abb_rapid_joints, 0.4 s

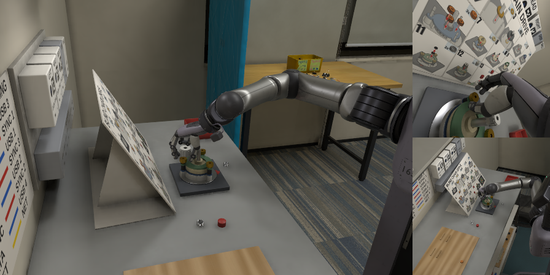R joints 114 96 66 113 -134 -76 74, 443 -461 81, 8 -9 -99, 63 -77 12, 26, tips 12 20 104, 20 59 105, 5 59 105, -8 34 55. Torso joints 661. Base. Camera 872 263 546, -51 -74 -43, -83 56 4
MoveAbsJ [113.9,95.9,65.9,113.4,-134.2,-75.9,73.9], vmax, fine, tool0;
g_MoveTo 26.3;
Set_thumb [12.4,20.1,104.2];
Set_index [20.5,59.0,105.5];
Set_middle [4.8,59.0,104.8];
Set_ring [-8.1,34.2,55.1];
Set_torso [661.4];
Set_base [0.0,0.0,0.0];

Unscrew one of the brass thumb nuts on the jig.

MoveAbsJ [112.6,85.2,63.0,108.5,-133.7,-91.9,98.4], vmax, fine, tool0;
g_MoveTo 26.6;
Set_thumb [13.0,20.0,104.2];
Set_index [20.8,59.8,104.7];
Set_middle [4.6,58.6,104.7];
Set_ring [-8.1,34.2,55.2];
Set_base [0.0,-0.1,0.0];
